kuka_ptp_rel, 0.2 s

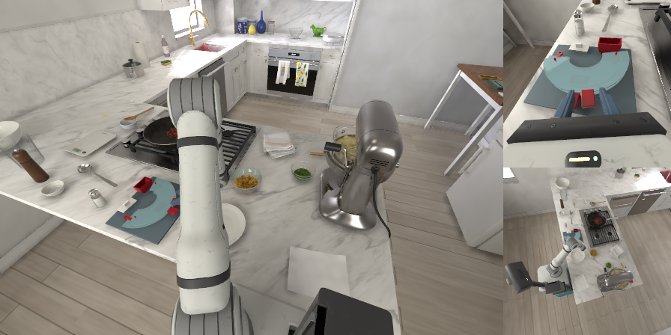R joints 64 41 122 88 52 22, 424 -351 66, 78 20 -60, 24 -97 0, 46. Torso joints 608. Base. Head -70 42. Camera -48 71 731, 25 -70 -67, -94 -34 0

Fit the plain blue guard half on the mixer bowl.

PTP_REL {A1 -0.77, A2 1.78, A3 -0.60, A4 1.68, A5 -0.22, A6 -1.52}
